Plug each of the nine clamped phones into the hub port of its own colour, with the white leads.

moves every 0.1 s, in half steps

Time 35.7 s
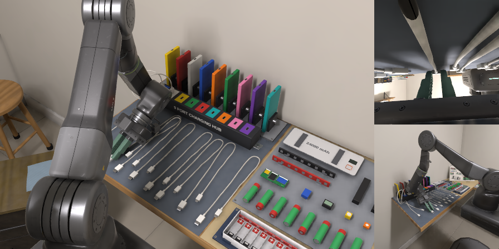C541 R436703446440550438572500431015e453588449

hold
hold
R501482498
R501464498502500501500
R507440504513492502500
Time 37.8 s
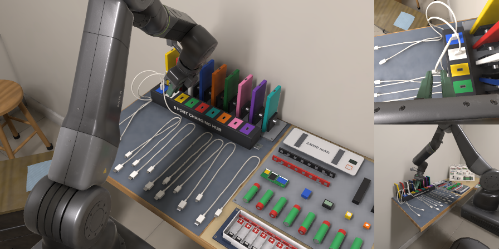C541 R484678494461588528563503578015e467559421

R551528559517488502500
R532528543
R521526526
R510520512
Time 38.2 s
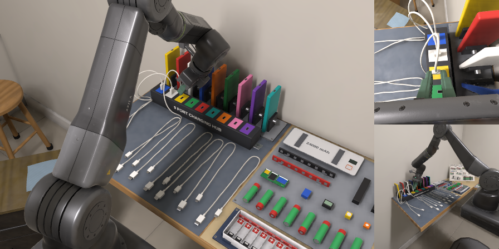C541 R490684502460586530561500580015e474568428

R504512504
R500506500
hold
hold
hold
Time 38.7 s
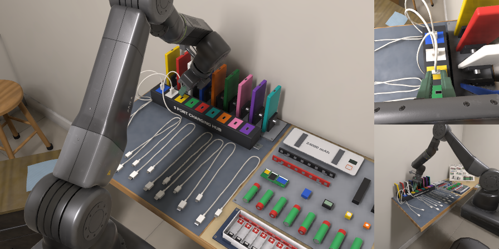C541 R491685503460586530561500579015e474570429

R499504497
R498510499
R498512499
R498508499
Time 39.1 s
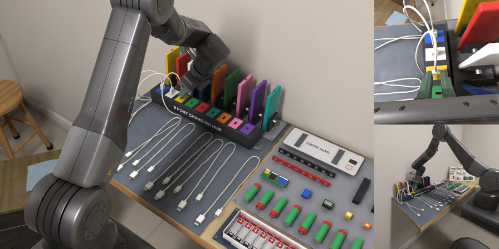C541 R490688503460586530561500579015e475571430

R499508497
R499510497
R499516497
R499520497
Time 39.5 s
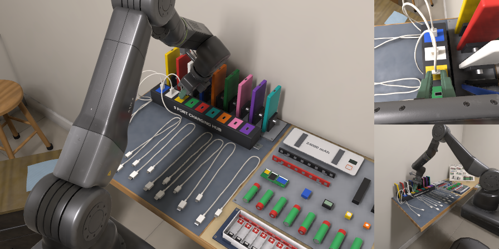C541 R490689503459586531561500579015e475572431

R498522499
R498522499
hold
hold
R498510499
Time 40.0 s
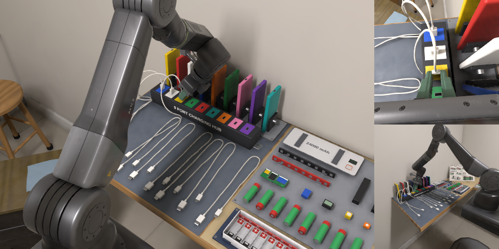C541 R490690503459586531561500579015e476573432

R498502499499500497512
R499500497
hold
R498500499498500499500
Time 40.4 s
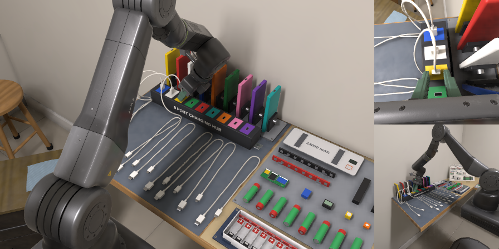C541 R490690503460586531561500580027e476572431

R499496497
R506486487
R510474476
R498462454
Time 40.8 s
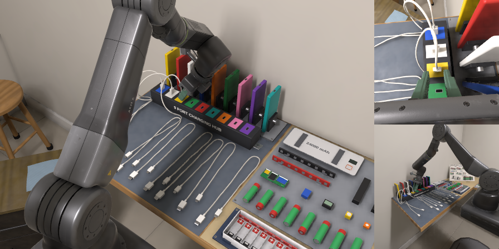C541 R491688501460586531561500580027e476570429

R482454437496504498500
R462452423478516496500
R445456417458530495500
R437468420443538494500
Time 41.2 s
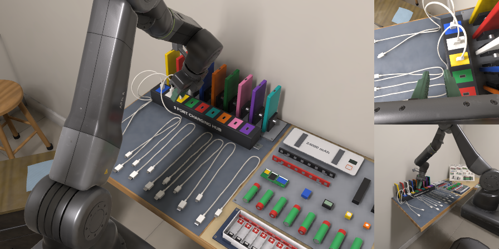C541 R484678486465591522569510571027e467558419

R440482423437542491500
R443494425436544490500
R443500425435544492500
R443506427435544492500
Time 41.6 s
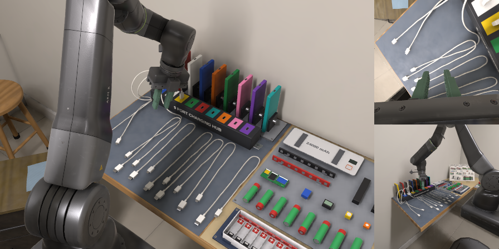C541 R472676470472595488588530536027e457555419

R443510427436544490500
R443510427436544490500
R442510429436544493500
R443512431436546493500
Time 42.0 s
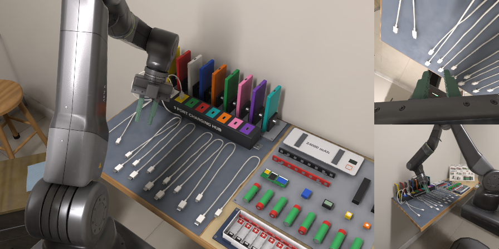C541 R460679455469584455595530491027e453560425

R444516432436544493500
R447524436436544493500
R450534439439542492500
R456544449452534494500
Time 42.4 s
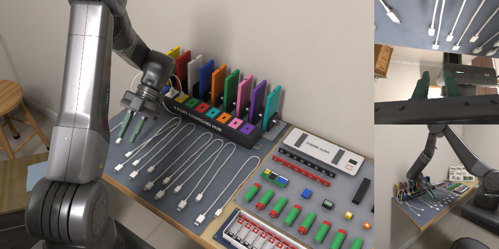C541 R449684442455560433587510451027e453570436

R465548458467524495500
R477542471483512498500
R487530480496504500500
R495516488
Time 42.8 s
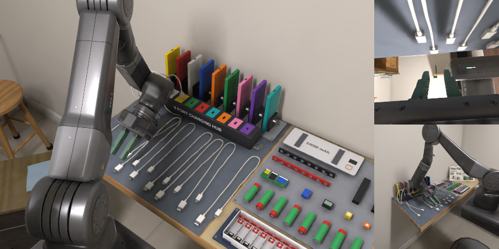C541 R443693436449550430581500441027e453579443

hold
hold
hold
R502508501
R501518503500502500500
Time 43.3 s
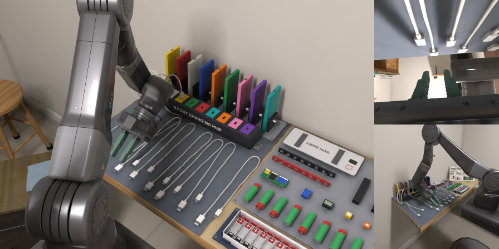C541 R443694435449550430581500441027e453579443

R501526503
R502530501500502500500
R500530500
R500526500500502500500
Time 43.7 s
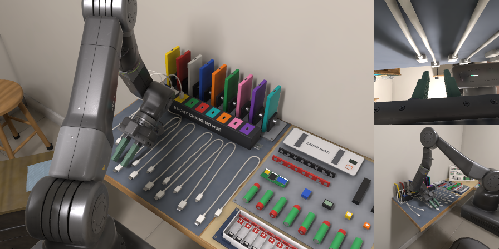C541 R443699436448550431580500440027e454585447

R499518497
R500512496
R501504498
hold
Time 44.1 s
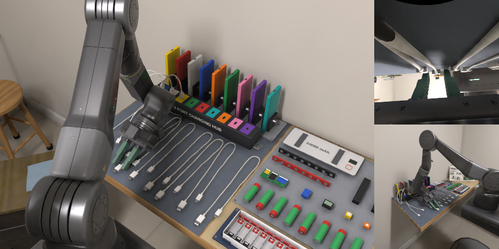C541 R443703436448550431580500439027e455587448

hold
R499500497502500501473
hold
hold
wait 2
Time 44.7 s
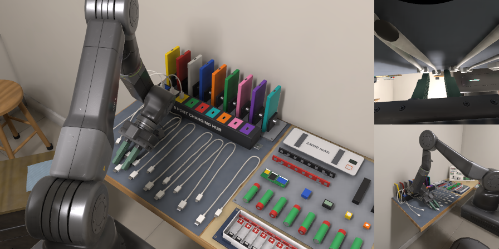C541 R443703436447550431580500439027e455587448

hold
hold
hold
hold
